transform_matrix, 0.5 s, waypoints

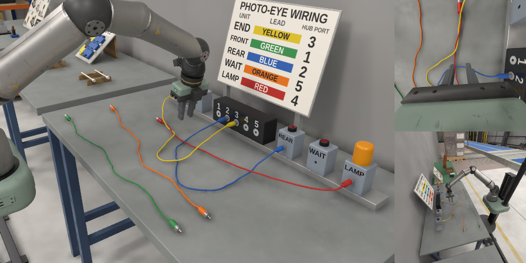R 623 -62 94, -1 25 -97, 100 3 0, 27. Base. Camera -7 -968 573, 54 72 -44, 80 -60 0
matrix: -0.030 1.000 -0.009 0.623 0.968 0.031 0.247 -0.062 0.248 -0.002 -0.969 0.094; gripper: 0.027
base: 0.000 0.000 0.000

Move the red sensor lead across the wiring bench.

matrix: -0.070 0.997 -0.019 0.619 0.979 0.072 0.192 -0.173 0.193 -0.006 -0.981 0.088
